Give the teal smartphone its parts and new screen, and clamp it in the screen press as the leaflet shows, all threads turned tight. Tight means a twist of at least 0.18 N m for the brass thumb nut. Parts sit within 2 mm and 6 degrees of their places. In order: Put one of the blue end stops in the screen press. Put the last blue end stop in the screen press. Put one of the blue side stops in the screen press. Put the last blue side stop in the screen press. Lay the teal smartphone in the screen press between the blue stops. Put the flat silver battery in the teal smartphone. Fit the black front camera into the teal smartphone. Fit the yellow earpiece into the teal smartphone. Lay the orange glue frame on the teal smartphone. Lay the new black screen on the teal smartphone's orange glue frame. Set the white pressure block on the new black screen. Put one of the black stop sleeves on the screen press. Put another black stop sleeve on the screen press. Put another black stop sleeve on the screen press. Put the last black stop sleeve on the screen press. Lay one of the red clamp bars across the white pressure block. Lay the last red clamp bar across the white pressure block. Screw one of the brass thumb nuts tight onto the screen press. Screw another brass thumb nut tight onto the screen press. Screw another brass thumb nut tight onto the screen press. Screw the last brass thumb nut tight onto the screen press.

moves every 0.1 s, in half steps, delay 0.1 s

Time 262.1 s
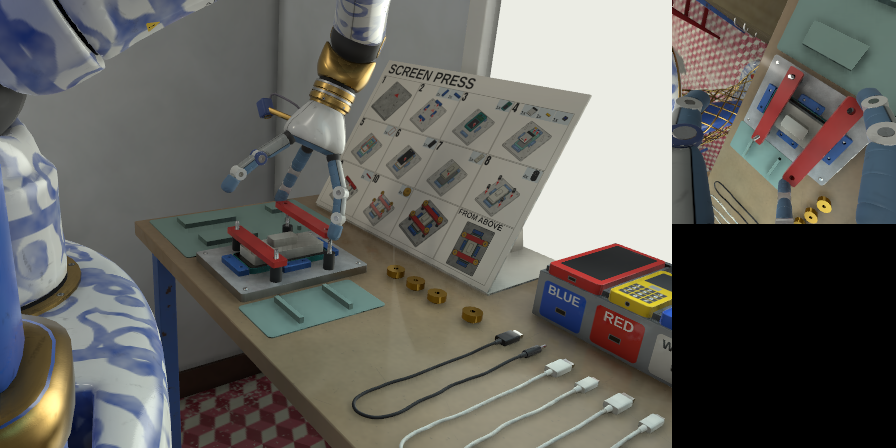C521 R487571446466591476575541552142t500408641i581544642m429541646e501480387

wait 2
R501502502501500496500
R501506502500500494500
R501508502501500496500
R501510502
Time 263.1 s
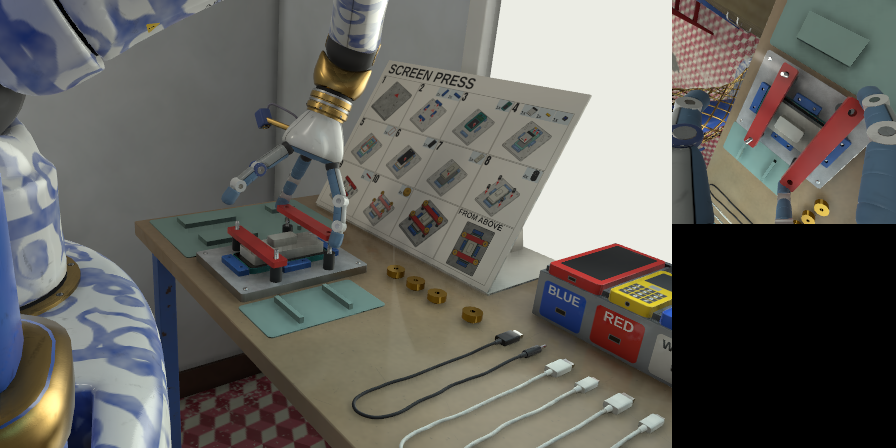C521 R487575447469592477576538553142t500408641i583543641m428541645e501480388

R499514498
hold
R497506497i487497507m510498503
Ri487496507
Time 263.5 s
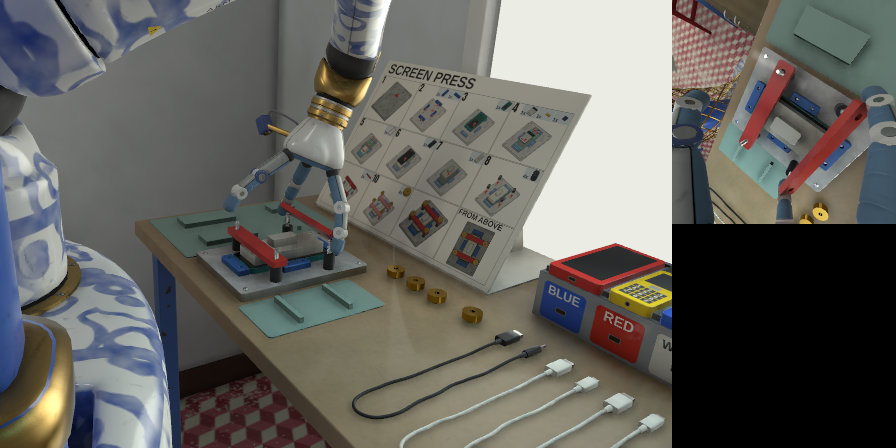C521 R488577447469593478576538553142t500408641i584545640m429542645e502481388

hold
Ri486495507
Rm510498503
hold
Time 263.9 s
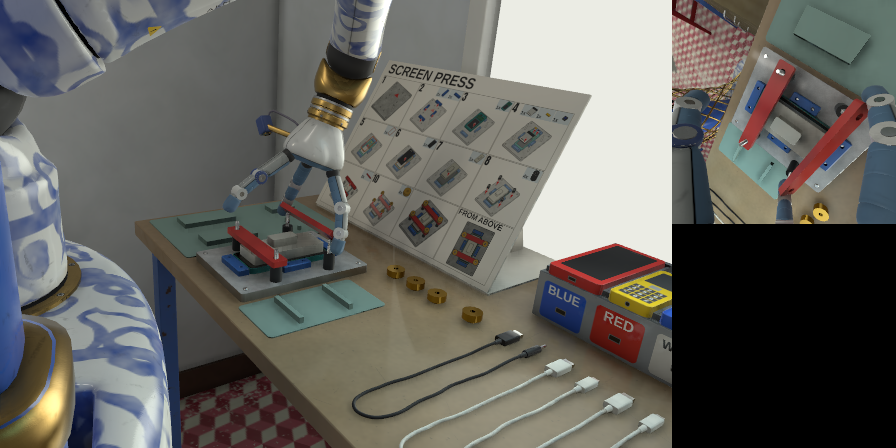C521 R488577447469593478576538553142t500408641i584545640m429542645e502481388

hold
R497490497
R497476497
R498472499
R500474500
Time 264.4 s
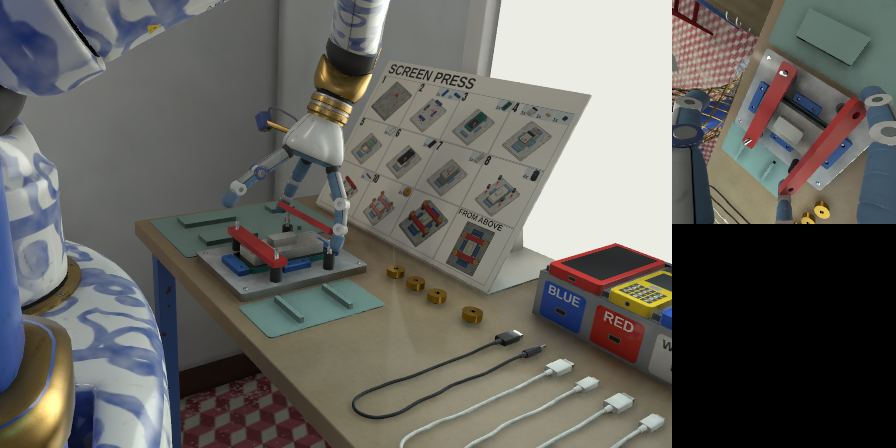C521 R487574446469592477576538552142t500408641i583543640m428542644e501480387

R500482500
hold
hold
hold
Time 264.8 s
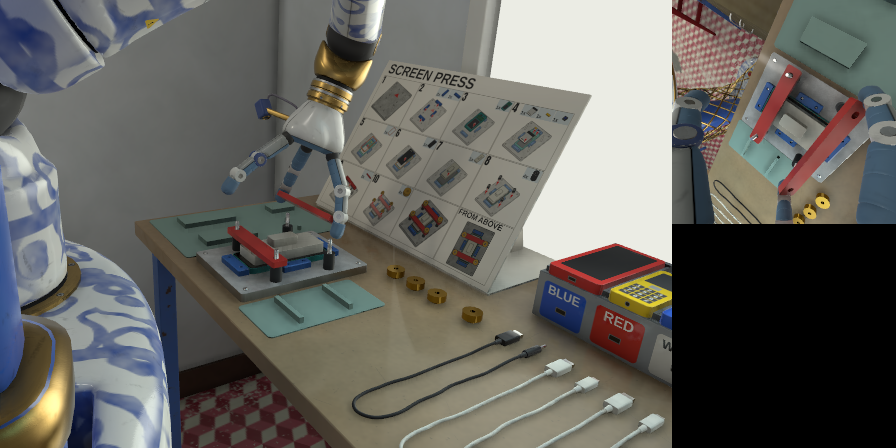C521 R487571446469592477576539552142t500408641i583543641m428542644e501479387

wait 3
R502496499497500505500
R502494499495502512500
R504494501492502515500
R504492501490502516500
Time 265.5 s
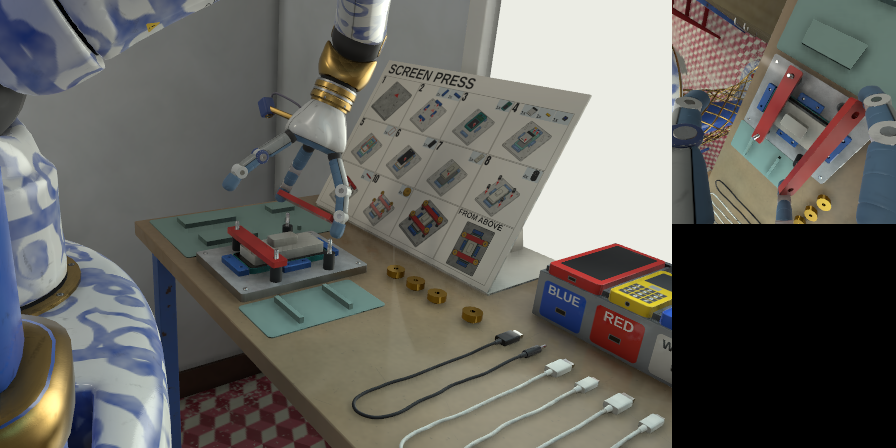C521 R487570446465590475574543551142t500408641i583543641m428542644e502480387

R504494501492502515500
R504494499493502512500
R502496499496500507500
hold
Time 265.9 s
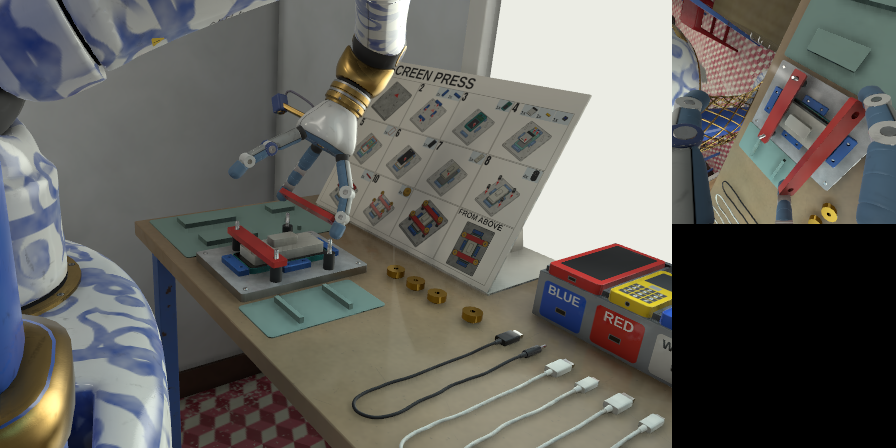C521 R488569446455584471570554547142t500408641i583543641m428542644e503486389

hold
R499500498
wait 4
R501502498
R501504498
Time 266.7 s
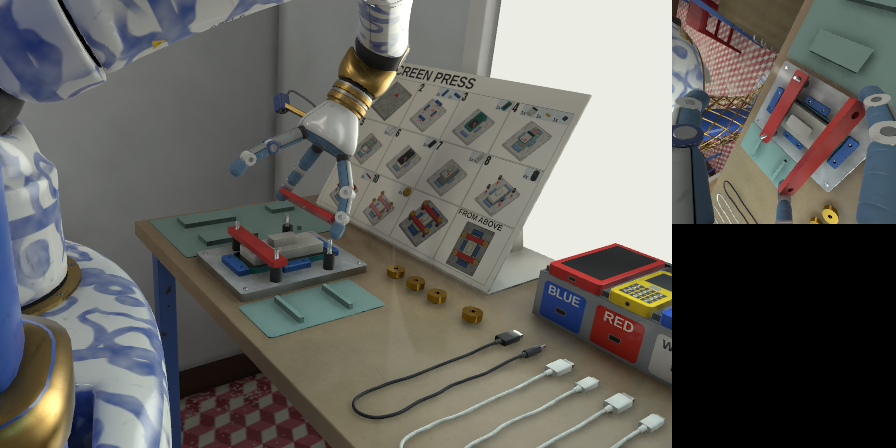C521 R488569446454584470569555547142t500408641i583543641m428542644e503486390

R501508498
R499510498
R500518500
R500522500
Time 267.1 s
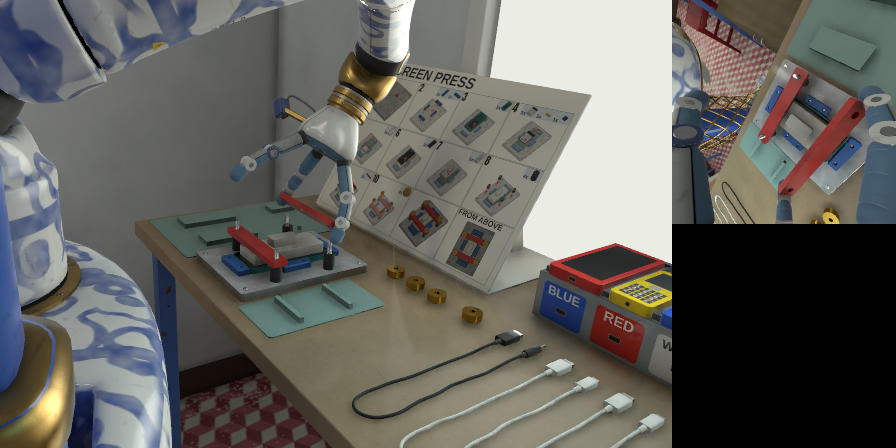C521 R488571445454584470569555547142t500408641i583543641m428542644e504487390

R500522500
R500518500
hold
R498506499
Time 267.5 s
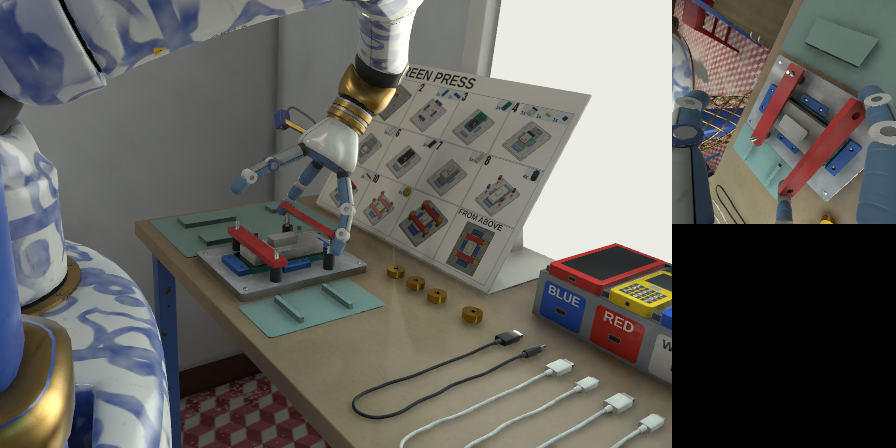C521 R488575446455584470569554547142t500408641i583543641m428542644e504489390

hold
hold
hold
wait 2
R498490499
